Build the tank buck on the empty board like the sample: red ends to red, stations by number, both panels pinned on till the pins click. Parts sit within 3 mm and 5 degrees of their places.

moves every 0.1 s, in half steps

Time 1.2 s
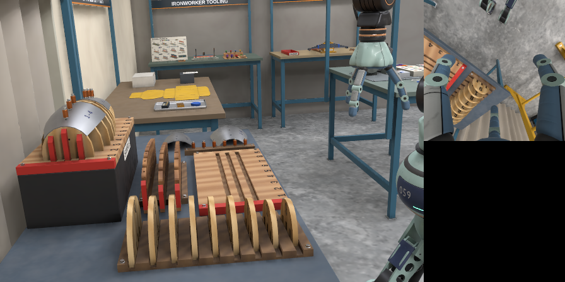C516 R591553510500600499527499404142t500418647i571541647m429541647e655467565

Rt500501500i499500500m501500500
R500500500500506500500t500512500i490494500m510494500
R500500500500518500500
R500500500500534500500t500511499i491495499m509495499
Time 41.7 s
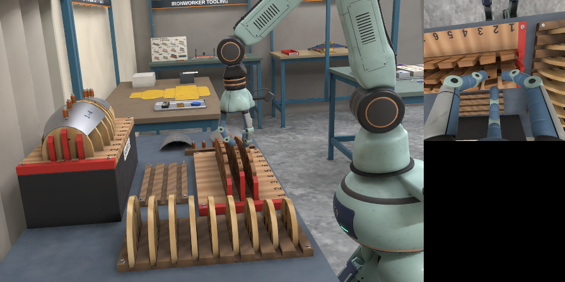C516 R516582545507600501451504413029t500477646i520512647m481511646e582470537

R509500440492444492500
R510502439492442492500
R509502440494442493500
R509500440497444492500
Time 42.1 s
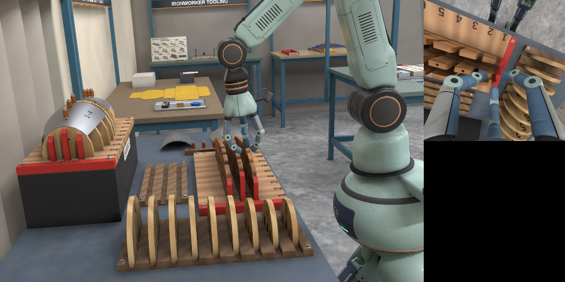C516 R518582532512599501494502400029t500477646i520512647m481511646e582470535

R509500440500444491500
R510502439501444492500
R510502439505444493500
R510500439504444495500
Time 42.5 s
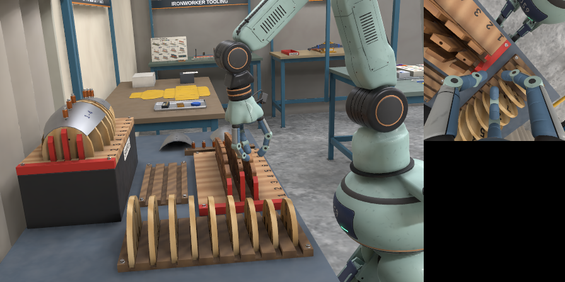C516 R520582518515598510537504407029t500477646i520512647m481511646e579471532

R510500439505444493500
R511502441505444493500
R510502439505442493500
R510502437507442494500
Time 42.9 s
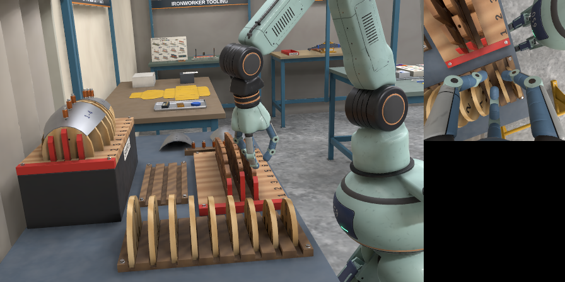C516 R523582505513597521573505432029t500477646i520512647m481511646e577472528

R510502439507444494500
R511500441505444493500
R511502439505444493500
R511504439505446493500
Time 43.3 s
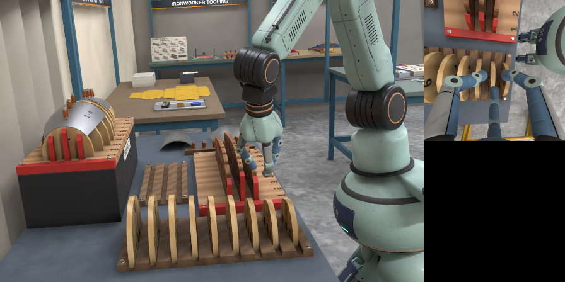C516 R525583492506595530595504469029t500477646i520512647m481511646e574474521

R511512439505444493500
R508524447505450493500
R506548466503466497500
R502564486501486498500
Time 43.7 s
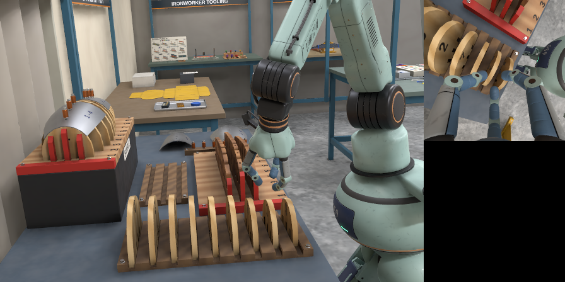C516 R527588481497593535600501505029t500477646i520512647m481511646e572477513

R502556496
R500536500
R500518500
hold
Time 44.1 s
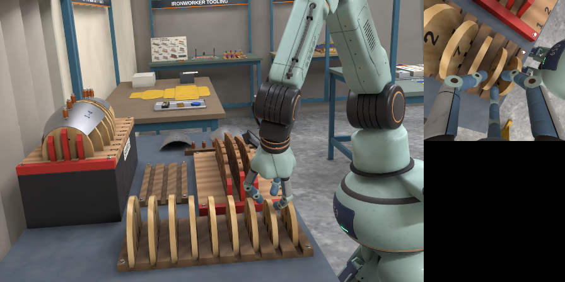C516 R527597480498594535600500506029t500477646i520512647m481511646e568479509

hold
hold
hold
R504512500
R507526499497500501500t500505500i495497500m505497500
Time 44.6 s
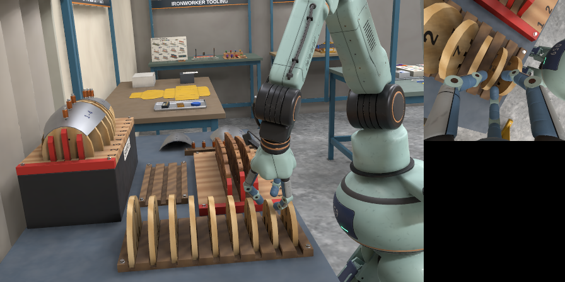C516 R528598480498594535600501506029t500477646i520512647m481511646e568480508

R507532499496500500500i496498499m503498499
R507528499t500513495i484490492m516491492
R504516500t500505500i496497500m504498500
Rt500498501i501500502m501499502
